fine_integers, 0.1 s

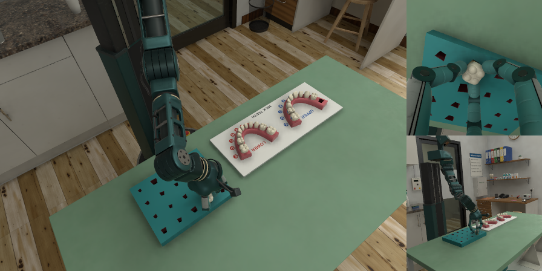R 482 -343 53, 1 -1 -100, -50 -87 0, 26, tips 0 -20 152, 19 11 152, -19 11 152. Base. Camera 702 -605 776, -39 48 -78, 83 56 -7
48221,-34302,5347,30281,-8068,213,2610,0,-2050,15231,1882,1086,15234,-1891,1092,15173,0,0,0

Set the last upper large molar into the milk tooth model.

48588,-33977,7535,30440,-7262,37,1131,0,-1411,14975,1147,624,14899,-1221,709,14859,-2,2,-2
